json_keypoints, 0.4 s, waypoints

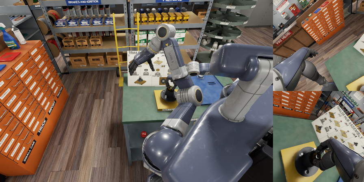R 463 -229 145, 0 1 -100, 99 14 0, 23, tips 16 26 124, 23 63 125, 6 65 125, -10 43 56, -22 42 51. L 484 6 375, 2 -10 -99, -56 -82 8, 96, tips 15 12 123, 21 -106 124, 4 -106 125, -13 -107 122, -28 -104 102. Base. Camera -29 370 813, 61 -39 -69, -55 -84 -2
{"right": {"points": [463.1, -230.4, 265.2, 441.5, -232.4, 145.2, 483.9, -226.6, 145.1], "thumb": [15.9, 26.1, 124.2], "index": [23.5, 63.1, 125.4], "middle": [5.7, 64.6, 125.2], "ring": [-10.1, 43.0, 55.8], "little": [-21.9, 41.8, 50.8]}, "left": {"points": [482.2, 18.6, 494.2, 451.7, -41.6, 379.3, 517.2, 53.8, 370.5], "thumb": [15.0, 12.0, 123.1], "index": [21.1, -105.6, 124.2], "middle": [4.0, -106.2, 125.3], "ring": [-12.6, -106.9, 121.5], "little": [-28.2, -104.4, 102.2]}, "base": [0.0, 0.0, 0.000]}

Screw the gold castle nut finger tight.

{"right": {"points": [462.1, -231.5, 265.2, 450.5, -222.4, 145.3, 472.7, -239.8, 145.1], "thumb": [17.3, 43.9, 119.2], "index": [22.3, 53.7, 122.3], "middle": [5.6, 53.2, 120.6], "ring": [-10.2, 43.3, 55.6], "little": [-21.3, 40.8, 51.5]}, "left": {"points": [481.4, 17.5, 494.7, 451.0, -42.8, 379.7, 516.5, 52.6, 371.0]}, "base": [-0.1, -0.3, 0.000]}
